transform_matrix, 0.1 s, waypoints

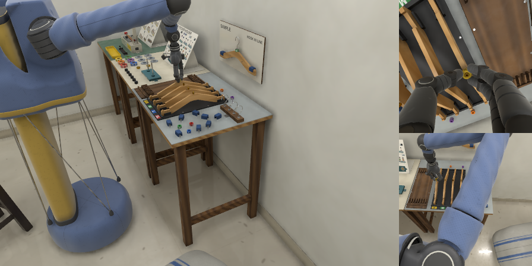R 711 -13 935, 5 3 -100, 47 88 5, 8, tips 0 -16 175, 15 13 177, -15 16 178. Base. Camera 152 -1672 1651, 32 78 -54, 91 -40 -4
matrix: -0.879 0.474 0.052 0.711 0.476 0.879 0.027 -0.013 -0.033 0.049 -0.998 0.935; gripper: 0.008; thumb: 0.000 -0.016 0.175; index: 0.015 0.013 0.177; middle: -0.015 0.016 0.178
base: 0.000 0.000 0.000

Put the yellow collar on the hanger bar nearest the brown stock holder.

matrix: -0.878 0.476 0.045 0.711 0.477 0.878 0.021 -0.012 -0.030 0.040 -0.999 0.935; gripper: 0.011; thumb: 0.000 -0.019 0.176; index: 0.015 0.015 0.178; middle: -0.015 0.018 0.178
base: 0.000 0.000 -0.001
